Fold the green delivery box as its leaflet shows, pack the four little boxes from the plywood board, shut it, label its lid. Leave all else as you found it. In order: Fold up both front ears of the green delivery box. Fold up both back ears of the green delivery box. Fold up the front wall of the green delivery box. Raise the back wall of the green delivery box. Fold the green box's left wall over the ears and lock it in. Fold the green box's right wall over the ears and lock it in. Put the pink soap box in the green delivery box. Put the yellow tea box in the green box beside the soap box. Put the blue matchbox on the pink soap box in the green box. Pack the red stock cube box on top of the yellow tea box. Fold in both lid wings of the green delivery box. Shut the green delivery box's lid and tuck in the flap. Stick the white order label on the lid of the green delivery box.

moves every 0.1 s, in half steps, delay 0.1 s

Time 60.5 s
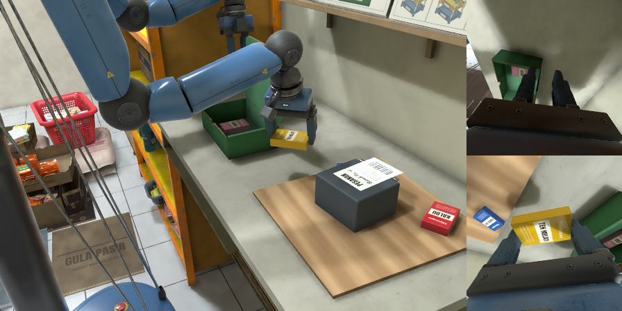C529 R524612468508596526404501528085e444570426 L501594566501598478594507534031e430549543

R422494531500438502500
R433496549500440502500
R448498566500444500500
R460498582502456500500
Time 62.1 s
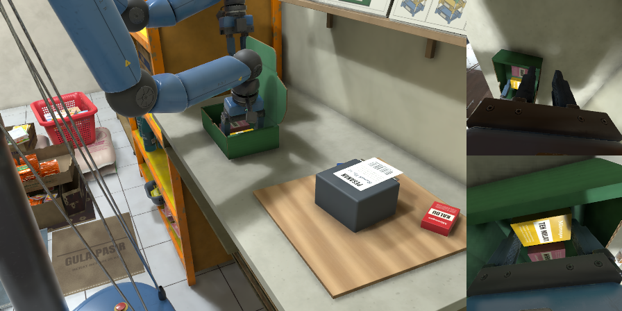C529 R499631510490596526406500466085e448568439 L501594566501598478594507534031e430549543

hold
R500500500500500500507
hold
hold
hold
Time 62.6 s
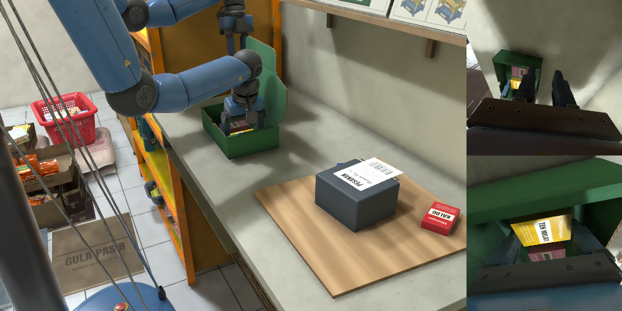C529 R499632510490596525406500466092e448568439 L501594566501598478594507534031e430549543

R500496500
R500458500
R501412496
R505404470
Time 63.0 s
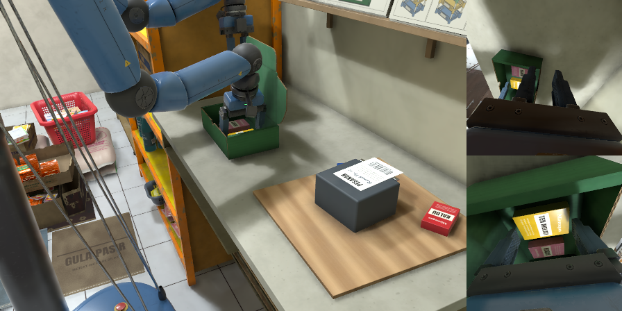C529 R500622510491596526406500466092e448568439 L501594566501598478594507534031e430549543

R509424437500500500497
R517456410500502500496
R529486391498504500500
R538500385496508501500
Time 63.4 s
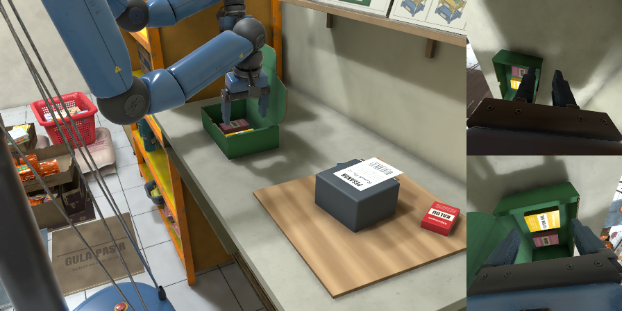C529 R504611492492596526406501467088e444570431 L501594566501598478594507534031e430549543

R547502388494516501497
R565504404492520499500
R585508417490520498497
R600508436490520498500
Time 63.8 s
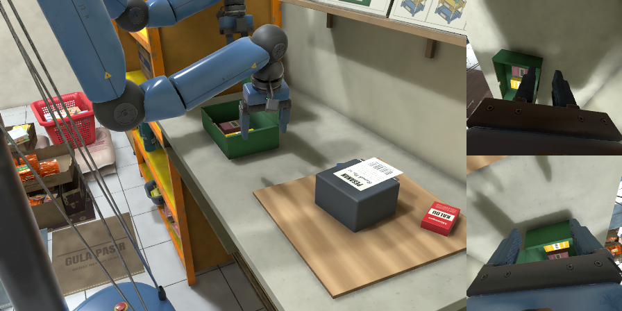C529 R518612470495597522402500480082e448569428 L500594566501598478594506534031e430549543

R612508452490520498497
R616508461492520499500
R616508461492520499497
R616508461492518499500
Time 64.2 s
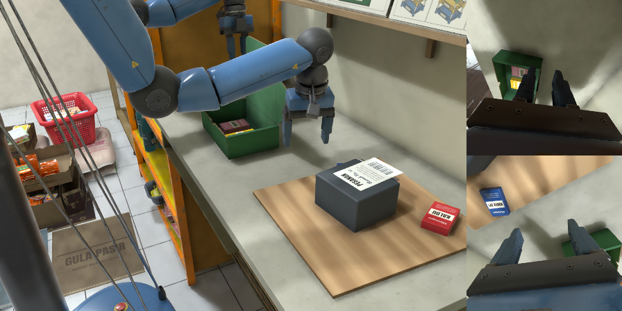C529 R543614461498598517400499495076e467563431 L501594566501598478594507534031e430549543

R612508464492516497497
R575504474494512497500
R528500489498506498497
hold
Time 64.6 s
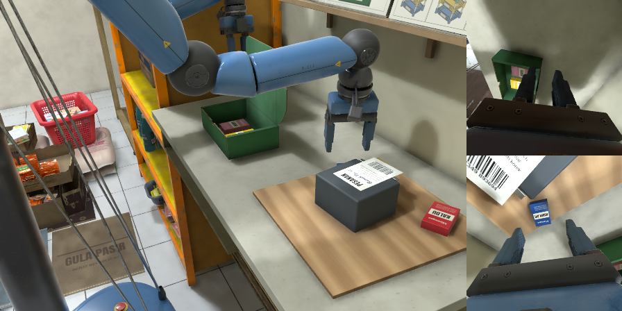C529 R559615456500599514400500503070e480556432 L501594566501598478594507534031e430549543

R498498500500500500497
hold
R500500500498500500497
hold
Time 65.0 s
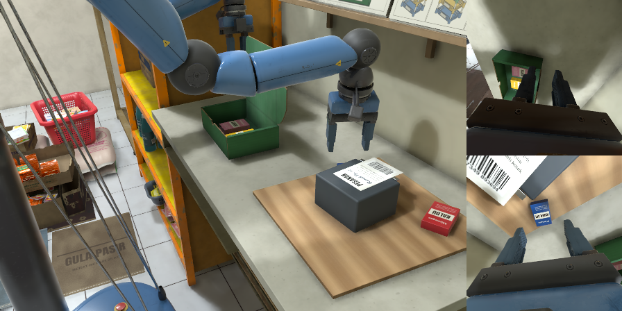C529 R559615456500599513400500503064e480556432 L500594566501598478594506534031e430549543

R500500500500500500497
hold
R500498500500500500497
hold
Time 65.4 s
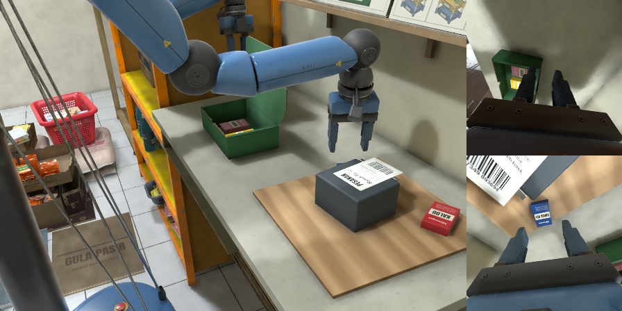C529 R559615456500599513400500503058e480556432 L501594566501598478594507534031e430549543

R500512500500498500495
R502540498
R502558498500498498500
R500556498
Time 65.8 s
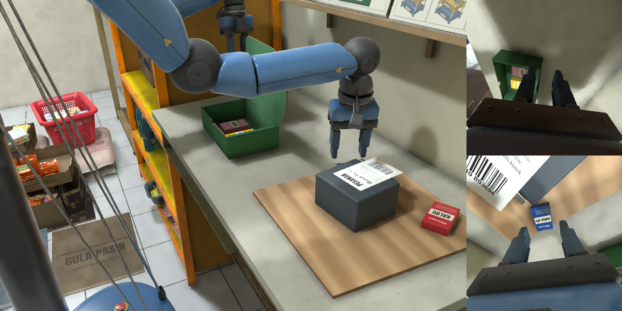C529 R559622456500599513400500502053e481555432 L501594566501598478594507534031e430549543

R500548500500498500486
R500536500
R500522500
R500510500
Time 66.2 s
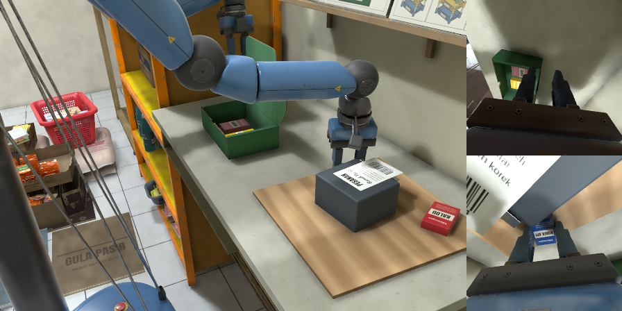C529 R559631456500599513400500501039e483554432 L501594566501598478594507534031e430549543

hold
hold
R500498500500500500497
R500498500500500500496
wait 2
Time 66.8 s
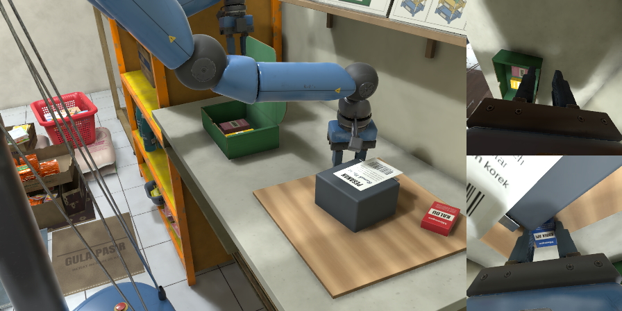C529 R559631456500599513400500501038e483554432 L501594566501598478594507534031e430549543

hold
hold
R496494499
R483460503500502500496
R468422511500504500509
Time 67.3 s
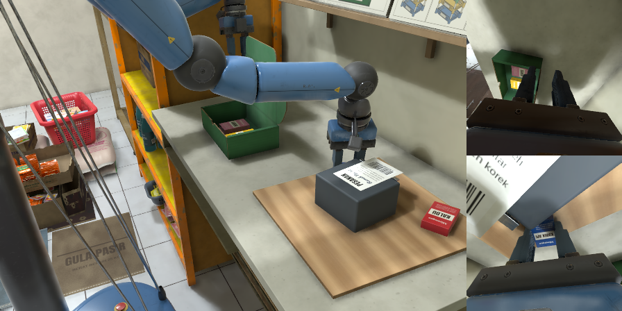C529 R558627456501599513400500502036e480556432 L501594566501598478594507534031e430549543

R438424520500522500500
R406448529500548500500
R387470533502562502500
R383480535502564502500
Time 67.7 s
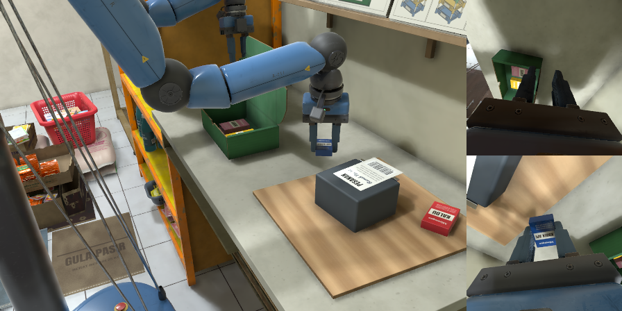C529 R540615462505599513405501531037e461565431 L501594566501598478594507534031e430549543

R384486539500566502500
R385488543500566500500
R397490560502566500500
R413494581502564502500
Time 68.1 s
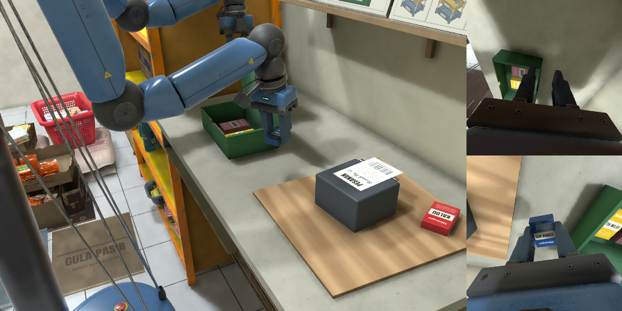C529 R515612472511599509432501573037e441570428 L501594566501598478594507534031e430549543

R434496600500560502500
R448500613500556502500
R460502619502538500500
R463500622502516500500
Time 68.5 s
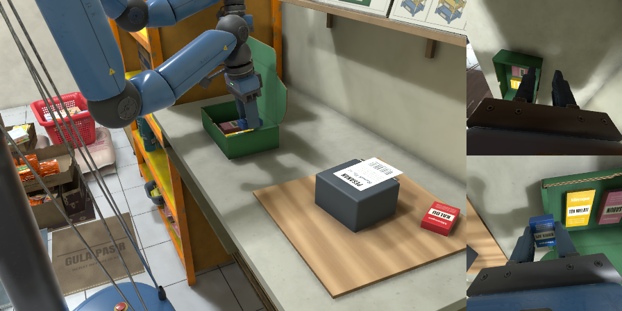C529 R503612495514599504464501593037e443569435 L501594566501598478594507534031e430549543

R465502624
R467504622
R472528605
R478560581
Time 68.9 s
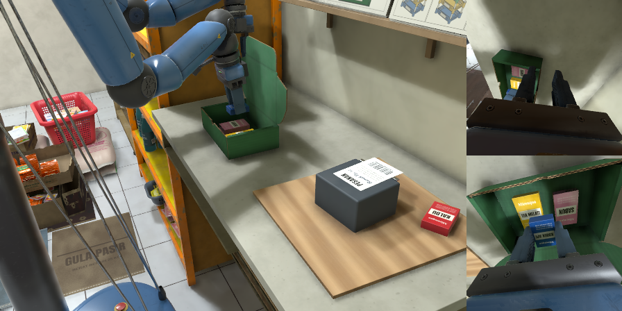C529 R496614521513599504466501594037e448565450 L501594566501598478594507534031e430549543

R488570549
R497562520
R500540502
hold
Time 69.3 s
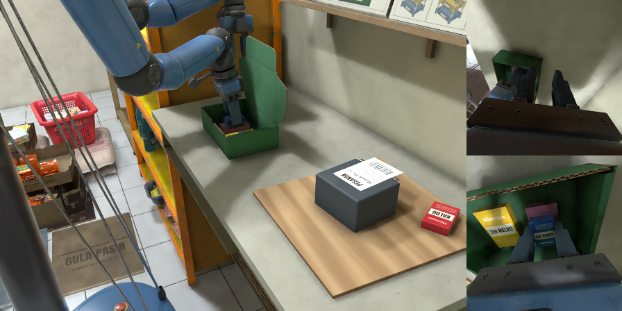C529 R495627527513599504466501594037e449563454 L501594566501598478594507534031e430549543

R500502500
hold
R500500500500500500512
hold
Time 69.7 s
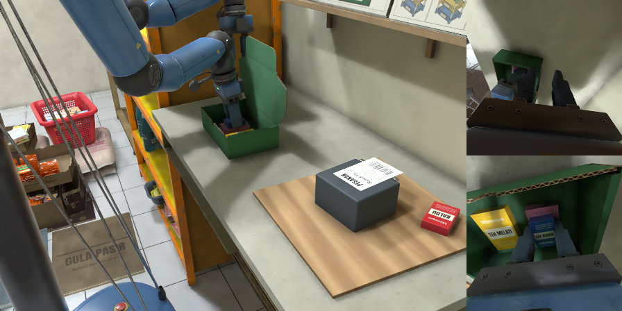C529 R495627527513599505466500594037e449563454 L501594566501598478594507534031e430549543

hold
hold
hold
hold
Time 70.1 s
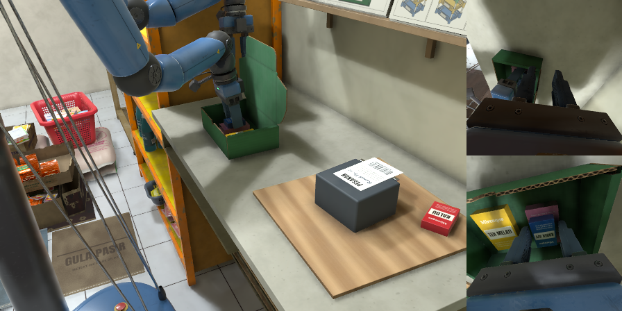C529 R495628527513599505466500594049e449563454 L501594566501598478594507534031e430549543

hold
R500462502
R500410502
R501386492
R503386480
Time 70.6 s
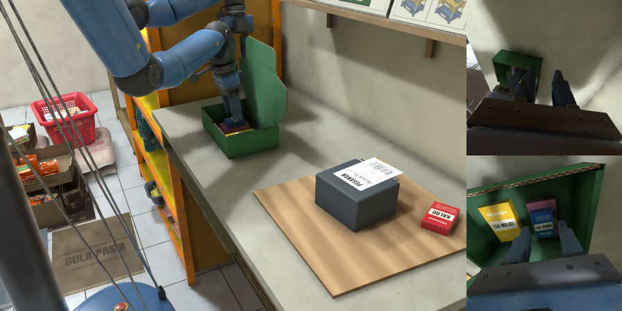C529 R495615527513599505466500594049e449563454 L501594566501598478594507534031e430549543

R511418447
R522460408
R530490383
R533498378498500500515
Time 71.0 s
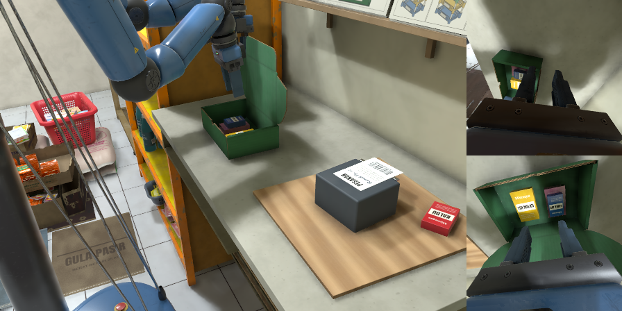C529 R498600513513599505466500594049e447567444 L501594567501598478594507534031e430549543

R535500380498496498500
R539500381499490494500
R542500383500484490500
R546500386500482488500
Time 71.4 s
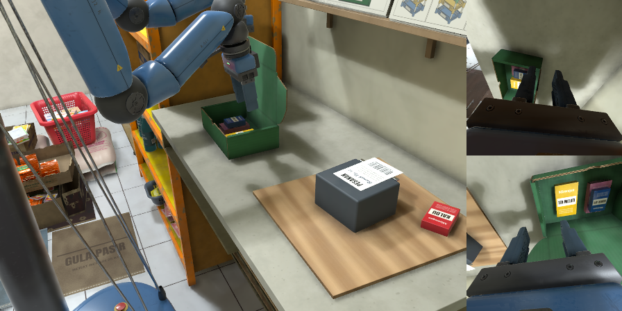C529 R507600486516599506461500592064e441570431 L501594566501598478594507534031e430549543

R557500392498482487500
R574500401498482486500
R586500411500482486500
R593500416500480488500
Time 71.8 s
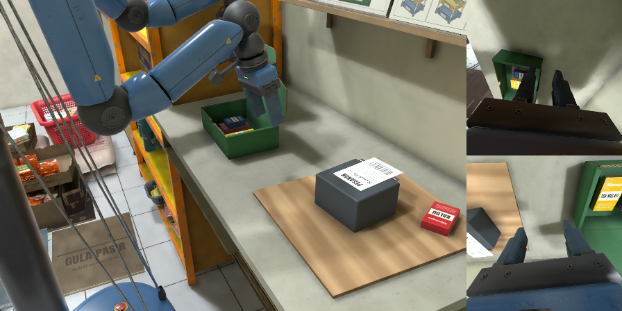C529 R520600464524597510449504586064e440571426 L500594566501598478594506534031e430549543

R597500419498480487500
R599500421498482486500
R597498421500482486500
R597498421500482486500
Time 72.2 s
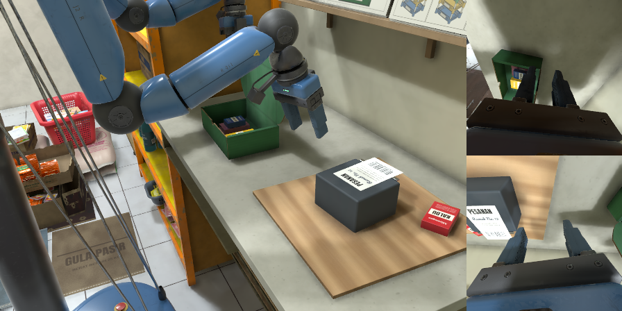C529 R542600447531594514437509577064e450569424 L501594566501598478594507534031e430549543

R597498421498482487500
R597498419498482487500
R597498419500484488500
R597498421500488490500
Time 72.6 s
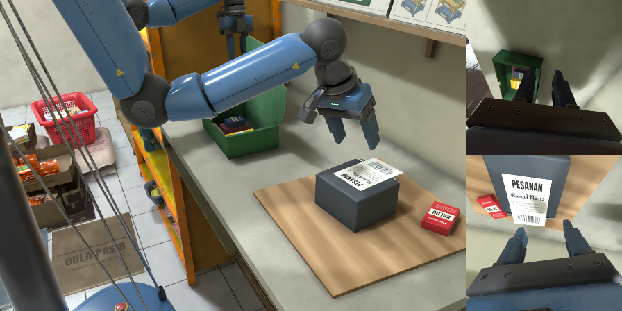C529 R563600430537591519428515568064e465564420 L501594566501598478594506534031e430549543

R595502421
R593508420500498498500
R576538434
R552576454
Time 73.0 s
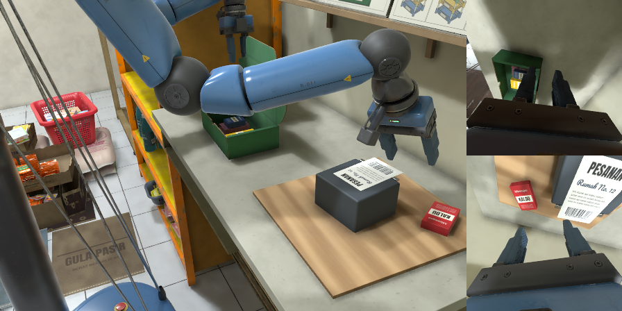C529 R583601413539590521426517565064e483554413 L501594566501598478594506534031e430549543

R526570476
R508530491
hold
hold
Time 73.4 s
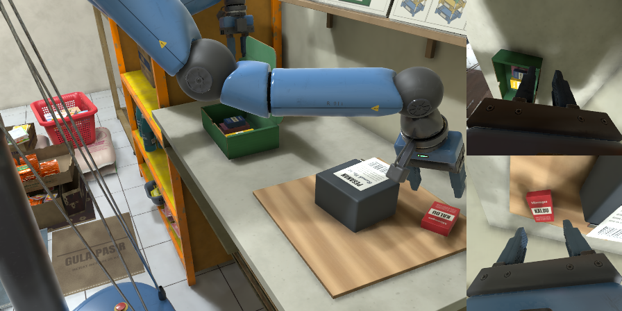C529 R588612408539590521426517565064e487551411 L501594566501598478594507534031e430549543

hold
R508520501504504499500
R517542505508508499500
R518548503508508499500
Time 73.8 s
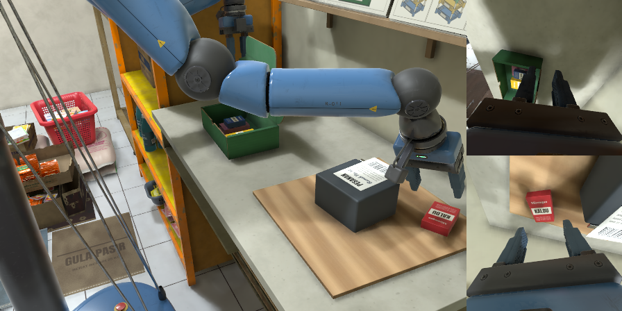C529 R589615409540589522427516567064e489549410 L500594566501598478594506534031e430549543

R514544500506504499500
R506538499502502498500
R502530498500502498486
R502526498500500500500
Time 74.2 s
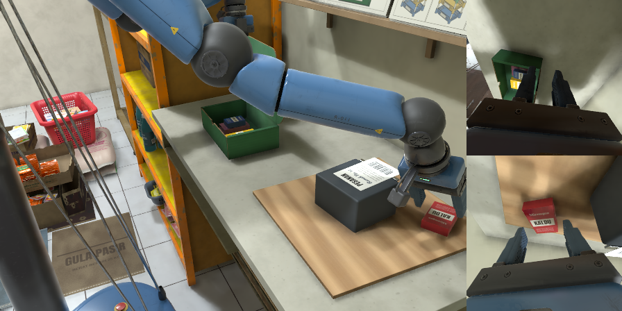C529 R592625409541588524430514570064e495543409 L501594566501598478594507534031e430549543

R503520496
hold
R500504498
hold
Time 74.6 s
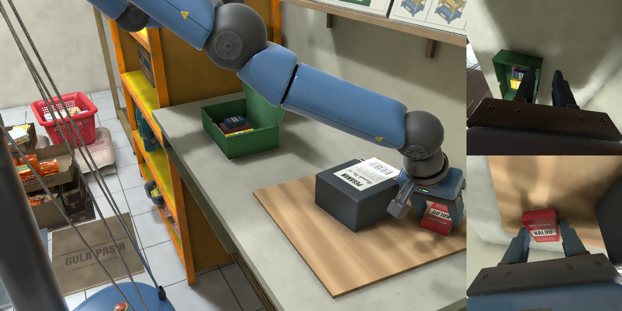C529 R592628409541588524429514569050e500537408 L501594566501598478594507534031e430549543

R498500500
hold
hold
R500500500500500500497
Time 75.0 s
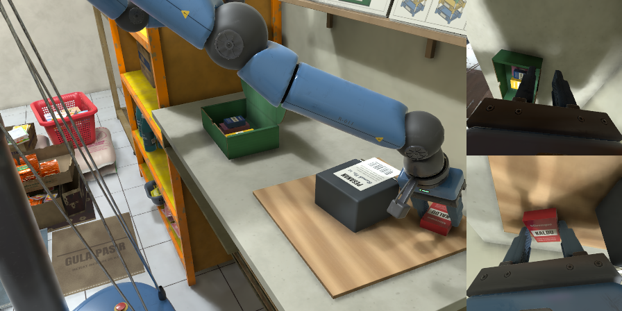C529 R592629409541588524429514569050e500538408 L501594566501598478594507534031e430549543

R500500500500500500496
R500500500500500500509
hold
R500496500500500500497
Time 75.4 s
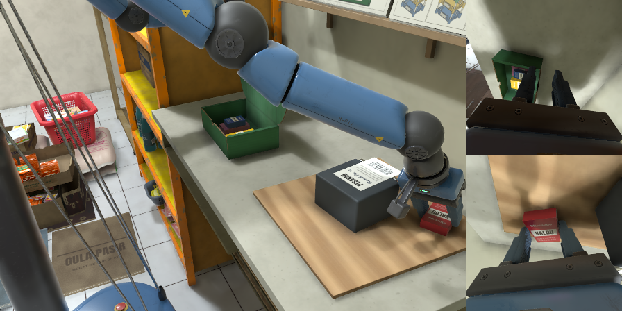C529 R592629409541588524429514569049e500537408 L501594566501598478594507534031e430549543

R498480502500500500496
R495462505500500500509
R493454505500500500509
R493452505
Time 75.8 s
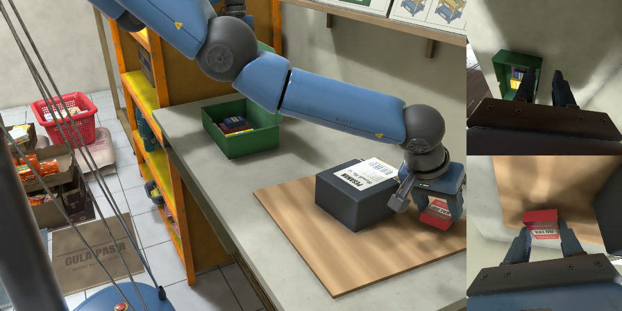C529 R592623409541588524429514569049e492546410 L501594566501598478594507534031e430549543

R491450507500500500497
R479438517
R462426532
R439446550502502500509
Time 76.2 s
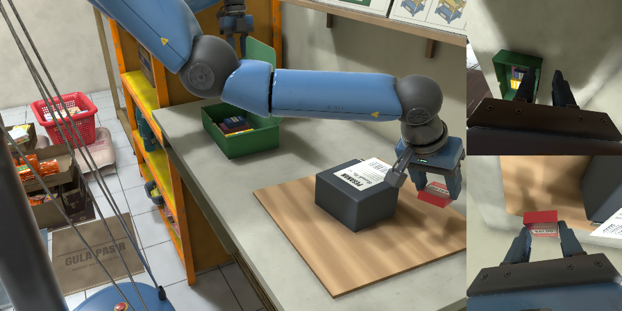C529 R588610412541588523430514570049e483554413 L501594566501598478594507534031e430549543

R420476566502506500497
R408496574504510501496
R406500575506514503509
R408502576505518505509
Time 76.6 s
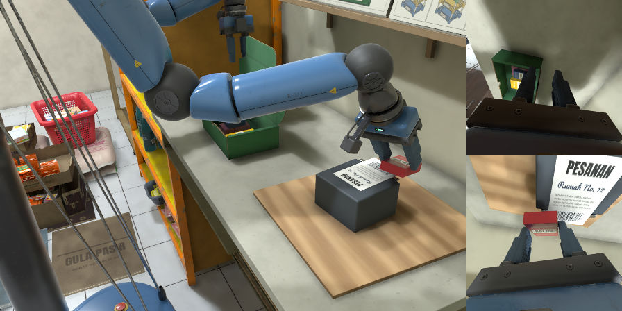C529 R570605426542588522434513574049e464565420 L501594566501598478594507534031e430549543

R408502576505520505500
R408502574506518503497
R408502574506518503496
R406502573506518503509
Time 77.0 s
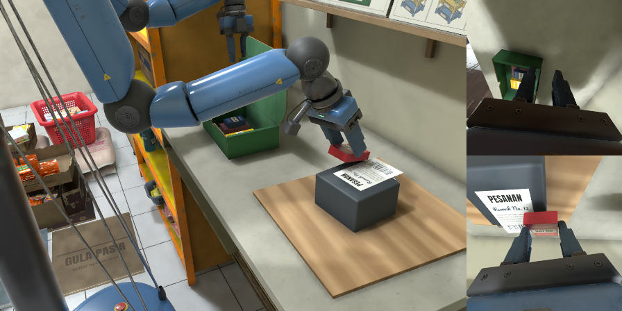C529 R550605442543588519445508583049e444570423 L501594566501598478594507534031e430549543

R408502574506518503500
R408502574507518505500
R408500574507518505500
R412500576506516503500
